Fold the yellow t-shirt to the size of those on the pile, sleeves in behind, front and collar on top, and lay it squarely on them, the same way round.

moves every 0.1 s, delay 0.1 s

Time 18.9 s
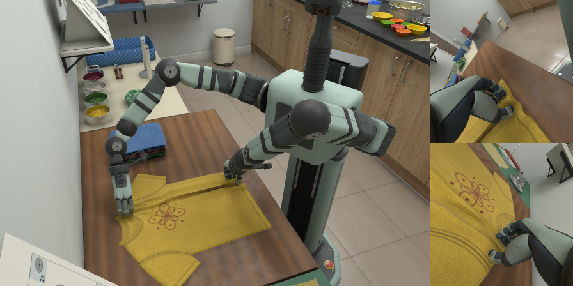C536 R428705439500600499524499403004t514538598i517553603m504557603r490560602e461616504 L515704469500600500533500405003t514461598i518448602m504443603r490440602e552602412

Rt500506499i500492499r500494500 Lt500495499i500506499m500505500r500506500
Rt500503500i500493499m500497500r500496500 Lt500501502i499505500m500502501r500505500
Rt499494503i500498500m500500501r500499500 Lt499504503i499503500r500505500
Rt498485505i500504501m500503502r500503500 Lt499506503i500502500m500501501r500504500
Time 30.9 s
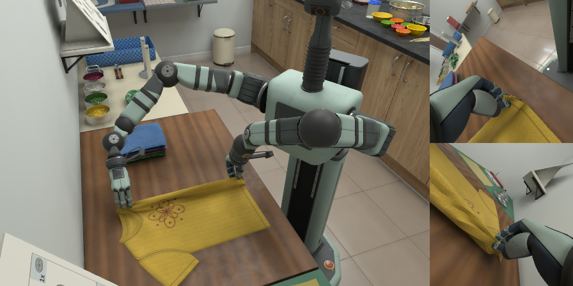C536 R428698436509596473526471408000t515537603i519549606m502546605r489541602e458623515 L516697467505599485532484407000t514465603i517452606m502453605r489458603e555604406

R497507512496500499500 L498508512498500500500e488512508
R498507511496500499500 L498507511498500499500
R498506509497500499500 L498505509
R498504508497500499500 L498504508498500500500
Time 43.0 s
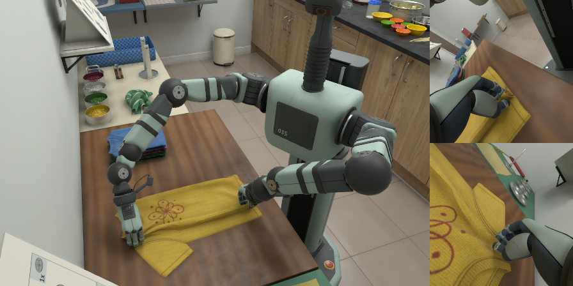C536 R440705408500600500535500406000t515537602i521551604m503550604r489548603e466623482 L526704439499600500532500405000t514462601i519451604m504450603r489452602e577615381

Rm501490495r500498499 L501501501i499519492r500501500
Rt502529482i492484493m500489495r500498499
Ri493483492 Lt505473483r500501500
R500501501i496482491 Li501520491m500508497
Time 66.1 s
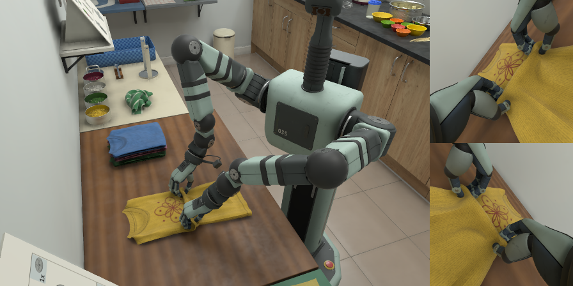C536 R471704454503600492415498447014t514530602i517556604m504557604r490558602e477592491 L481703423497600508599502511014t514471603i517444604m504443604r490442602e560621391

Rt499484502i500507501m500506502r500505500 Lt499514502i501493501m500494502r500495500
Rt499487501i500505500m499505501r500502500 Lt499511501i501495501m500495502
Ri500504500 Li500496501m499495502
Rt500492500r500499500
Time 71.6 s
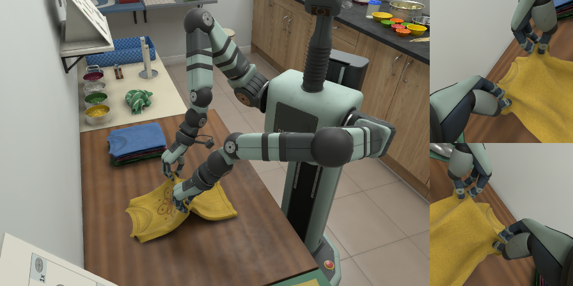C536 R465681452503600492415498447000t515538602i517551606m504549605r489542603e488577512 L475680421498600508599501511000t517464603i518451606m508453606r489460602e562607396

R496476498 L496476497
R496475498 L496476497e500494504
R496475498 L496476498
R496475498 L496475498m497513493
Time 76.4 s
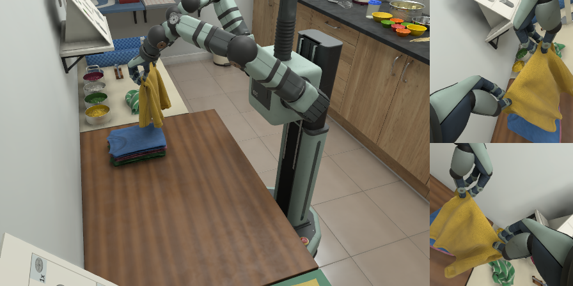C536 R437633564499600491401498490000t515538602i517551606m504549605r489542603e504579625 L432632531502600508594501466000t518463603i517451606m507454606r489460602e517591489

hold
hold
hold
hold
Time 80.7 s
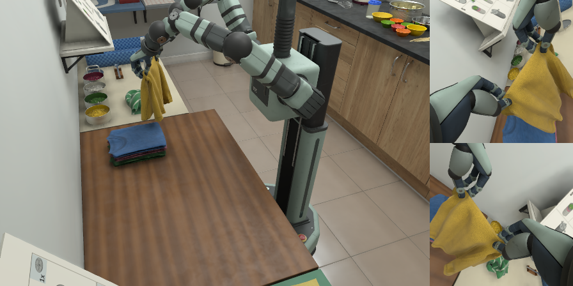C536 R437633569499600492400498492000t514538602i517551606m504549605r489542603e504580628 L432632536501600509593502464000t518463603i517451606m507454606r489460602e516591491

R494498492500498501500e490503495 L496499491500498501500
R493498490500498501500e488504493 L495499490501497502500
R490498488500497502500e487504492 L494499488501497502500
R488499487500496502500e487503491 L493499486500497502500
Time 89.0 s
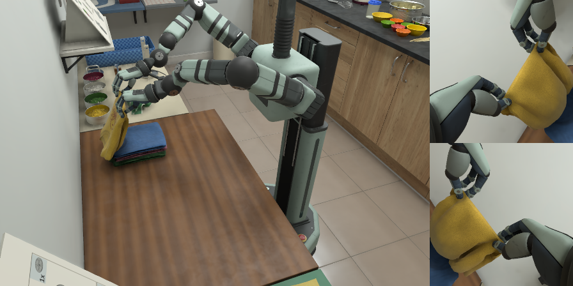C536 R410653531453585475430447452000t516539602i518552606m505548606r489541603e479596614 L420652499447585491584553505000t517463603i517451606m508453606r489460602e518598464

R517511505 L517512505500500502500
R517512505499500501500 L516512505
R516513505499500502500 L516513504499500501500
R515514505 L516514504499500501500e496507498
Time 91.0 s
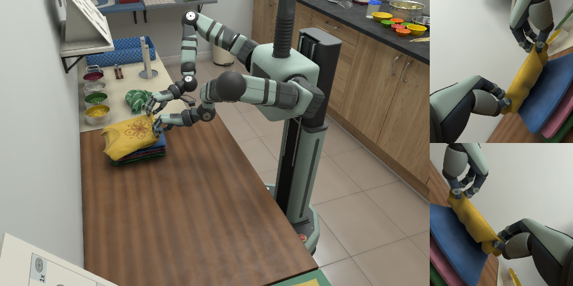C536 R434680539446580473435440454000t516539602i518552606m505548606r489541603e472612621 L444679507440579489580560504000t517463603i517451606m508453606r489460602e509612467

R506507501499500501500 L506507501500500501500
R505506501 L505507501
R504506501500500501500 L505506501
R504505501 L505504501
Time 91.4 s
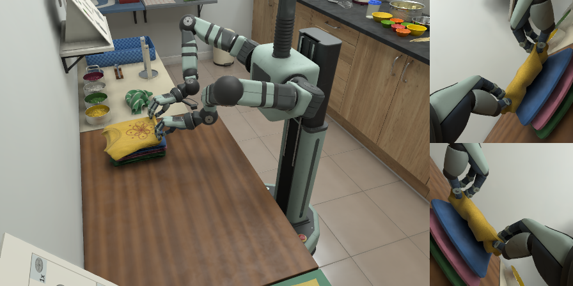C536 R435683540446579472435439454000t516539602i518552606m505548606r489541603e470616619 L446683508440579489579561503000t517463603i517451606m508453606r489460602e508615468

R503504501 L504503501
R503503500 L503503500
R503502500 L503502500499499501500
hold
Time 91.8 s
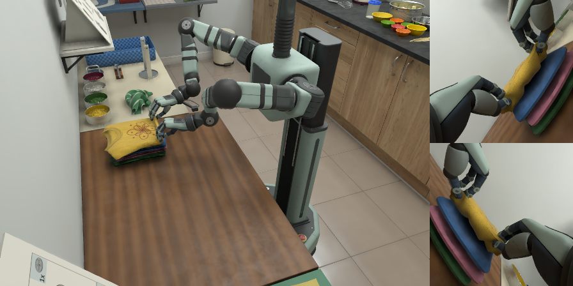C536 R436685540445579472435439454000t516539602i518552606m505548606r489541603e469618618 L446684508439579489579561503000t517463603i517451606m508453606r489460602e507618468

L502500500500500500500
hold
L503499500
hold
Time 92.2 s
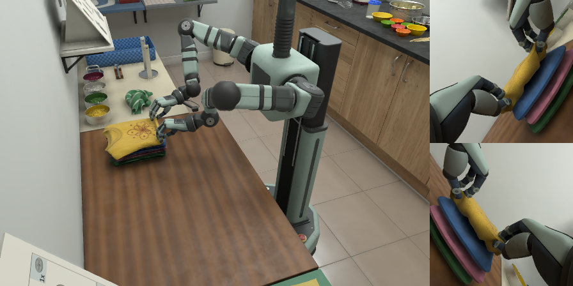C536 R436685540445579472435439454000t516539602i518552606m505548606r489541603e469618617 L447684508439579488579561503000t517463603i517451606m508453606r489460602e507618468

hold
hold
hold
R502500500500500501500
R503501501 L503500501500500501500
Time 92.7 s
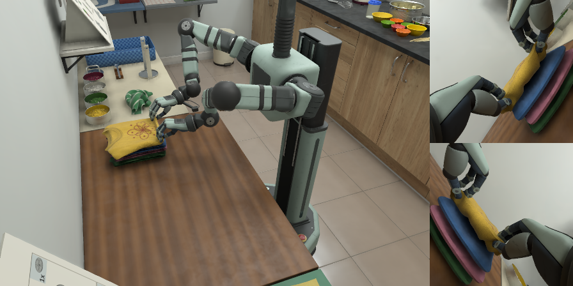C536 R436685540445579472436439454000t516539602i518552606m505548606r489541603e469618617 L447684508439579488579561503000t517463603i517451606m508453606r489460602e507618468

R504502502499500501500 L504502502
R504502502499500502500 L505503503500500501500
R505503502 L506502504500500502500e497521497
R504502503499500502500 L506502503499500502500e499526493
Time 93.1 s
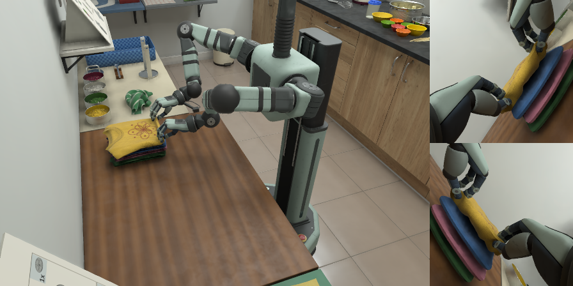C536 R437686541444578472437437454000t516539602i518552606m505548606r489541603e468622616 L448685509438578488578563503000t517463603i517451606m508453606r489460602e506624467

R504502503 L505502502e499522494
R503501502500500501500 L504501502500500501500e500515494
R502500501500500501500 L503500501500500501500e500508496
Le500502499
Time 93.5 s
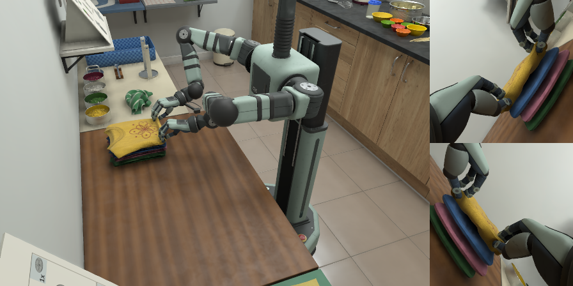C536 R438687542443577471438436455000t516539602i518552606m505548606r489541603e467626616 L448686510437577488577564503000t517463603i517450606m508453606r489460602e506632464

L503500501
hold
hold
hold
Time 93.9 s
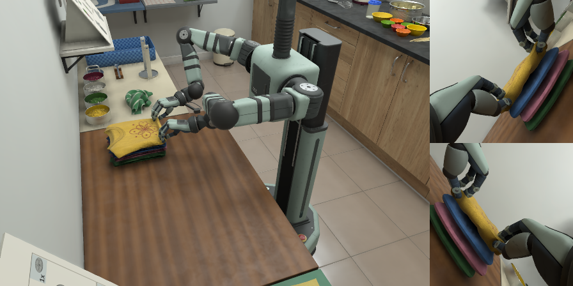C536 R438687542442576471438436455000t516539602i518552606m505548606r489541603e467626616 L448686510437576487577564503000t517463603i517450606m508453606r489460602e506632464

hold
R503500499
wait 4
Lt501470481
Rt501521488i499479491m499490495r500502500 Lt499477487i499520491m497511495r500498500
Rt498504498i499490496m498497497r500507500 L503499501t497493497i500509496m497504497r500493500
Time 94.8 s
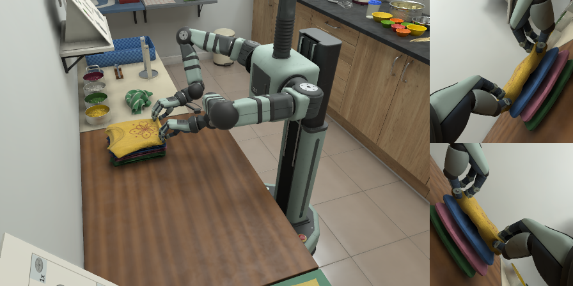C536 R438687542442576471438436455000t516539602i516552606m505548606r489541603e467626616 L448686510437576487577564503000t517463603i517450606m507453606r489460602e506632464

Rt497490502i501498499m499503499r500509500 Lt496507501i500499499m497497499r500489500
Rt497488502i504500499m499504499r500509500 Lt495510502i500498499m498495499
Rt496488502i503501499m500504500 Lt495510502m498495500r500494500
Rt497491502 Lt496508501i500498500
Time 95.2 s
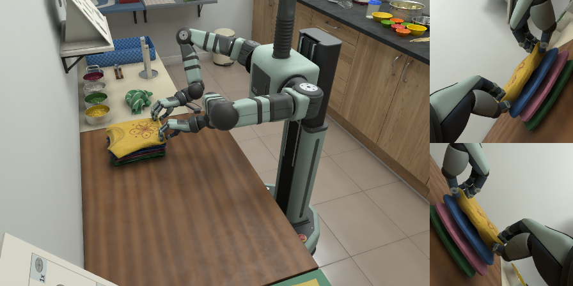C536 R438687542442576471438436455010t513528604i518551605m503551605r489551602e467626616 L448686510437577488577564503010t513472605i517449605m504449605r489449602e506633464

Rt499498501i500501500m500501500 Lt499502500
R503500499t500499500i499502500m500502500r500502500 L503499501t501500500r500499500
Rt501499499i499504500m500503500r500504500e500505502 Lt501502500i500496500m500496500r500495500e502506494
R504499500t501500499i500502500m500501500r500502500 L504499501t501500500i500499500m500499500r500498500
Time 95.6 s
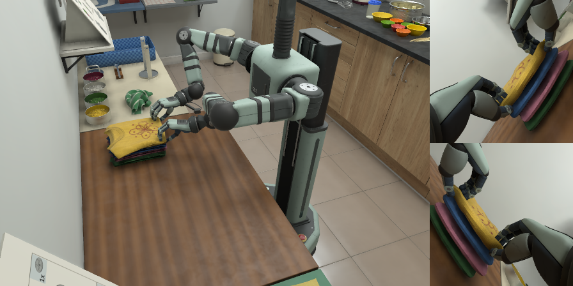C536 R438687542442576471438436455016t512525604i518553605m503554605r489554603e467627616 L449686510437576487577564503015t512475605i518447605m503447605r489447602e506635463

R504499501t500497500i500504500m500504500r500504500 L505499501t500503500i500496500m500496500r500495500
R504499500i500502500m500502500r500502500 L505498502t500501500i500499500m501500500r500499500
R503499500t500494500i500505500m500505500r500505500e501505504 Lt500504500i500496500m500496500r500496500
R503499500t500495500i500505500m500505500r500505500e501507506 Lt500505500i500495500m500495500r500495500e503502495
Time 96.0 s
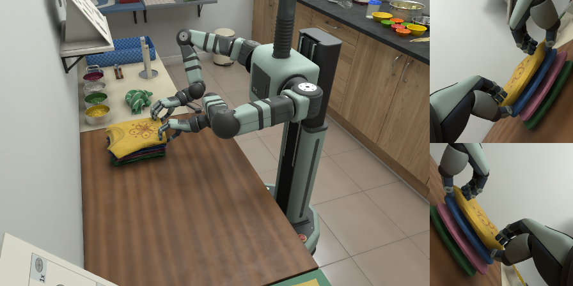C536 R439687542443576471438436455021t512523604i518556605m503556605r489557603e467629618 L449686510437577488577564503019t512477605i518444605m503445605r489444602e507640461

Rm500504500e501504504
L503499500
hold
hold
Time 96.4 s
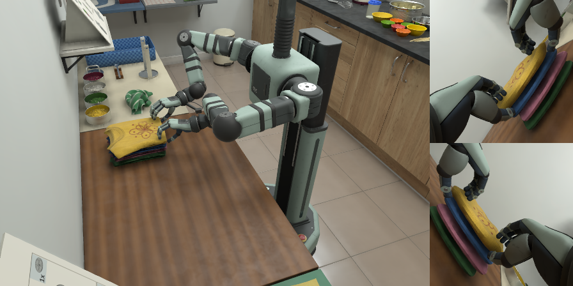C536 R439687542443577471438436455030t512519604i518561605m503561605r489561603e467630619 L449686510437576487577564503029t512481605i518440605m503440605r489439602e508640460

hold
Rt500499500i500501500m500501500r500501500
R503499500 L504499501t501502500i500499500m500499500r500499500
Rt500498500m500502500 L504498501t501500500i500501500m501500500r500501500
R505498501500500499500i500501500r500501500 L505497502501500499500t500502500i500498500m500498500r500498500
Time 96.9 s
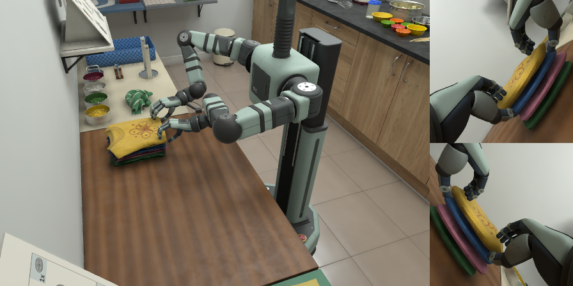C536 R440687542443577471438436455032t512518604i518562605m503562605r489562603e467630619 L450686510437577487577564503030t513482605i518439605m503439605r489439602e508643459

R506497501501500498500t501498500i500502500r500502500 L507496503501500498500t500501500i500499500m500499500r500499500
R508495501501500497500t501498500m500501500 L509494505501501498500t500503500i500497500m500497500r500497500
R509493500501500497500m500501500 L509492504501501497500t500501500i500499500m500499500r500499500
R510491498502499495500t500497500i500502500m500503500r500502500 L509488508502501496500t500504500i500497500m500497500r500497500
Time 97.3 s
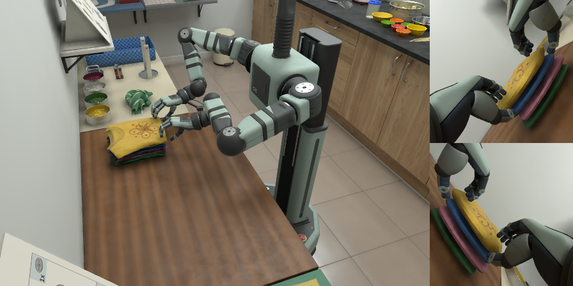C536 R442685543445579472435439454035t513516604i518564605m503563605r489564603e469625621 L452684512440579489579561503034t513484605i518437605m503437605r489437602e513656456

R510490500502499494500t500498500m500502500 L508486505502500495500t500501500i500499500m500499500r500499500
R509489502502500494500t500496500i500504500m500504500r500504500 L507485500502500495500t500504500i500496500m500497500r500497500e527566524
R508490504503500493500e521442486 L507485499502500495500t500504500m500496500r500496500e524555533
R505489505503501493500t500498500i500501500m500501500r500501500 L506485500501499496500t500501500i500499500m500499500r500499500e521544540
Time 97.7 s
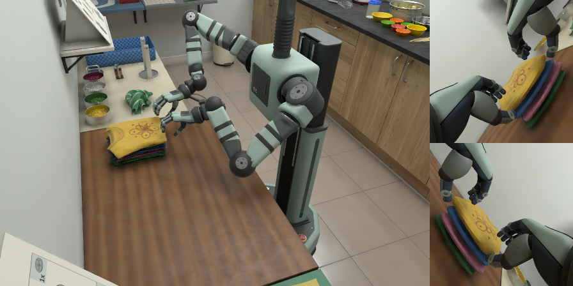C536 R445680542452584473431446452042t513512604i518567605m503567605r489567603e476604620 L455679513447585492584553505040t512487605i518434605m503434605r489434602e524685467

R503489505503501494500t500497500i500503500m500503500r500503500 L505486500501499495500t500503500i500497500m500497500r500497500e519530528
R503490503503501494500 L503486499501500495500t500503500i500497500m500497500r500497500e515517513
R500501500500500500500 L501500500500500500500
R500503498
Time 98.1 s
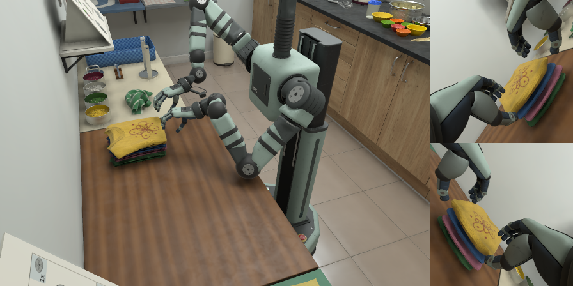C536 R446677543457587475429450451047t513510604i518569605m503570605r489570603e482593615 L456677513450586492586551507046t512490605i518431605m503431605r489431602e528692474

R499503501
hold
hold
L501499500
R501497500e499500502 L501497500e499496499
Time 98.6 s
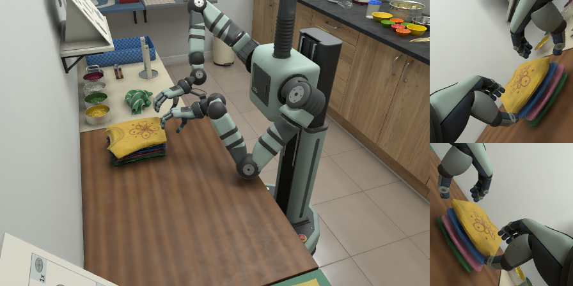C536 R445677543456586475429449451048t513510604i518570605m503570605r489570603e480594616 L456677513450586492586551507047t512491605i518431605m503430605r489430602e528692474

R501491500e499494502 L501491501e499490499
R501483501e499485500 L501483501e499482498
R502477500e501477498 L502476500e500479501
R502472499e503472496 L502471499e500481507
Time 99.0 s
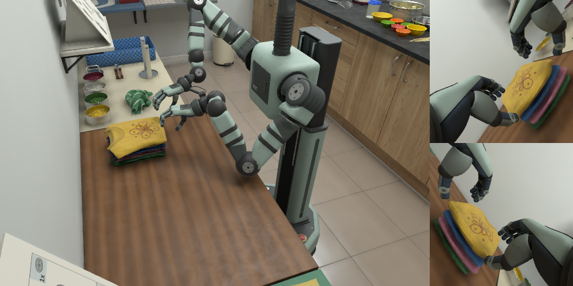C536 R445673544456586475429449451048t513510604i518570605m503570605r489570603e481588617 L455672513450586492586550507048t512491605i518431605m503430605r489430602e528687475

R501473499e503473496 L502473499e500481507
R501477500e501477498 L502477499e499479501
R501479500e499480499 L501479500e499477497
R501479500e498481499 L501479500e499477496
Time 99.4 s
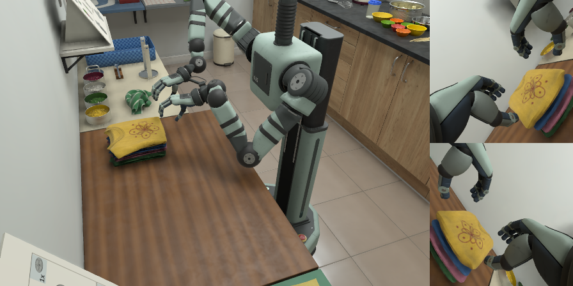C536 R445662544456586475429449451048t513510604i518570605m503570605r489570603e482578616 L456661513450586492586550507048t512491605i518431605m503430605r489430602e528678478

R501478500e499480499 L502478499e499478498
R501478500e499479499 L502478499e499478499
R502478499e498480499 L502478500e499477497
R501478499e498480499 L501478500e499476496
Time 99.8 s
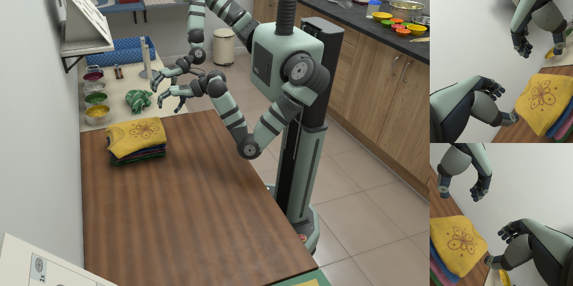C536 R445653544456586475429449451048t513510604i518570605m503570605r489570603e482568616 L455652513450586492586550507048t512491605i518431605m503430605r489430602e528669477

R501480499e497482500 L501479500e499476495
R501484500e494487501 L501484500e498474489
R501491500e494494501 L502491499e499481489
Re497499500 Le499492494
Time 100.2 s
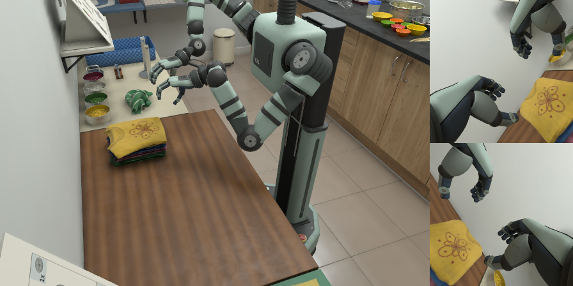C536 R445645543456586475429449451048t513510604i518570605m503570605r489570603e480562616 L455645513450586492586550507048t512491605i518431605m503430605r489430602e528659474

hold
L501498500
hold
hold
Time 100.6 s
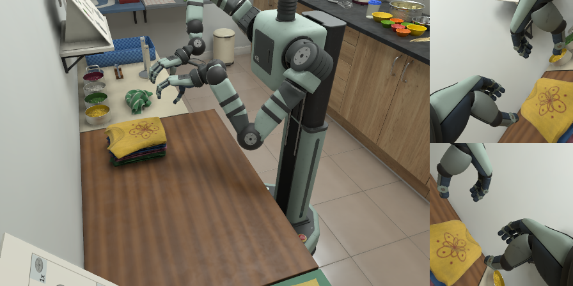C536 R445645543456586475429449451048t513510604i518570605m503570605r489570603e480562617 L455645513450586492586550507048t512491605i518431605m503430605r489430602e528660475

Rt500497500i500503500m500503500r500503500 Lt500503500i500497500m500497500r500497500
Rt500493500i500506500m500506500r500506500 Lt500507500i500493500m500493500r500493500
Rt500490500i500509500m500509500r500509500 Lt500510500i500490500m500490500r500490500
Rt500489500i500511500m500511500r500511499 Lt500511500i500489500m500489500r500489500
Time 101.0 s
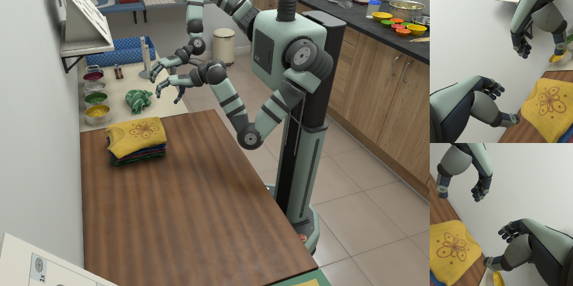C536 R445645543456586475429449451059t512504604i518575605m503575605r489575603e480562617 L455644513450586492586550507059t512496605i518425606m503424605r489424602e528660475

Rt500488500i500511500m500511500r500511499 Lt500511499i500490500m500489500r500491500
Rt500489499m500511500r500511500 Lt501510498i500490499m500490500r500490500
Ri500505500 Lm500493500
Ri500504499
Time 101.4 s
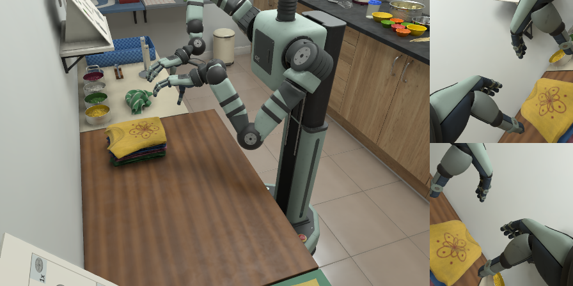C536 R445645543456586475429449451081t512491604i518587605m503588605r489589602e480562617 L455644513450586492586550507081t513508604i518412605m503412606r489412602e528660475

hold
Lt500501500
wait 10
R501499499 L501499499
hold
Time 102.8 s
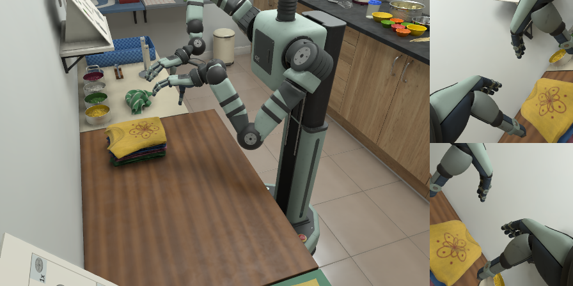C536 R445645543456586475429449451081t512490603i518589604m503589605r489590603e480562616 L455644513450586492586550507081t513511603i518412605m503411606r489410602e528660475

hold
hold
B496500500
B485500500
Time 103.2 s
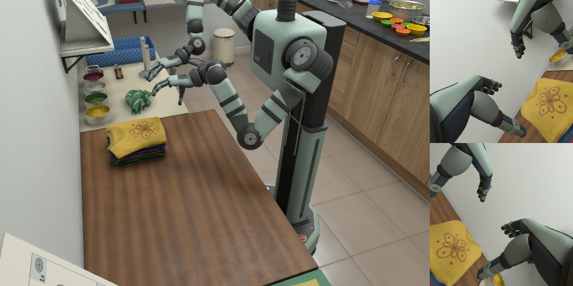C536 R445645543456586475429449451081t512490603i518589604m503589605r489590603e481562616 L455645513450586492586550507081t513511603i518412605m503411606r489410602e528660475

R503498500 B470500500
B456500500
B447500500
B443500500
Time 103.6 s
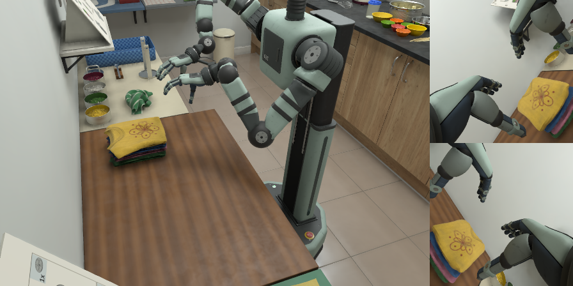C536 R465645551456586475429449451081t512490603i518589604m503589605r489590603e497562622 L475644520450586492586551507081t513511603i518412605m503411606r489410602e544660481

B446500500
R497502498500500500500 B455500500
R496502498 B469500500
B484500500
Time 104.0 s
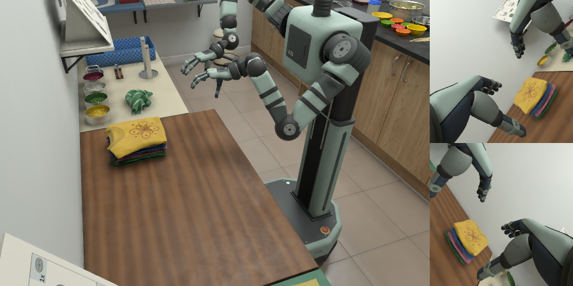C536 R481644556455586475429449451081t512490603i518589604m503589605r489590603e515563629 L491644526450586492586551507081t513511603i518412605m503411606r489410602e562659487

hold
hold
hold
hold
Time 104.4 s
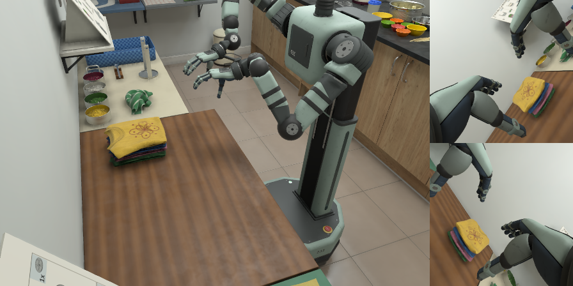C536 R480646556456586475429449451081t512490603i518589604m503589605r489590603e516563630 L490645525450587492586550507081t513511603i518412605m503411606r489410602e563659487

hold
hold
hold
hold
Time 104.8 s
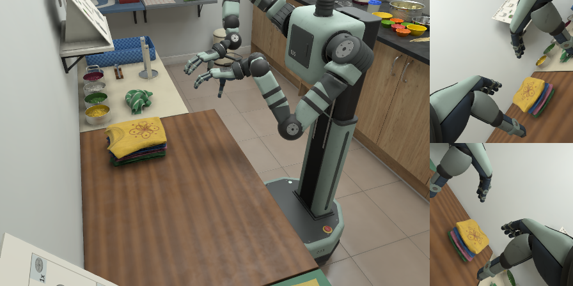C536 R481645557455586475429449451081t512490603i518589604m503589605r489590603e516562630 L491644526450586492586550507081t513511603i518412605m503411606r489410602e563660488

hold
hold
hold
hold
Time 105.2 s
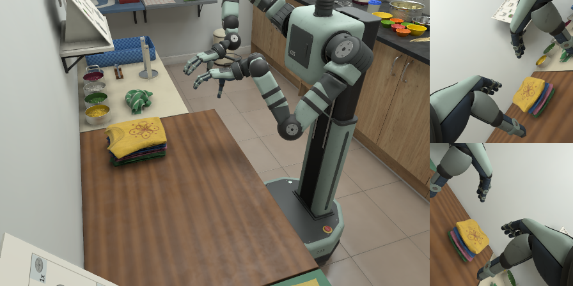C536 R481645556456586475429449451081t512490603i518589604m503589605r489590603e516562630 L491644526450586492586550507081t513511603i518412605m503411606r489410602e563660488

hold
hold
hold
hold
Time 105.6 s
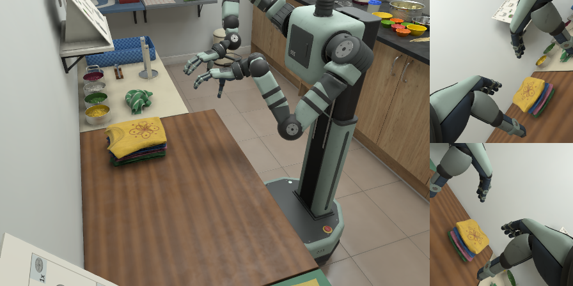C536 R481645556456586475429449451081t512490603i518589604m503589605r489590603e516562630 L491644526450586492586550507081t513511603i518412605m503411606r489410602e563660488

hold
hold
hold
hold
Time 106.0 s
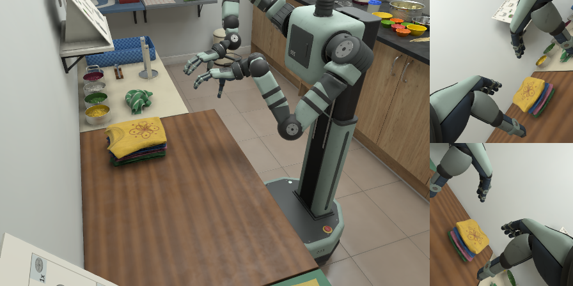C536 R481645556456586475429449451081t512490603i518589604m503589605r489590603e516562630 L491644526450586492586550507081t513511603i518412605m503411606r489410602e563660488

done
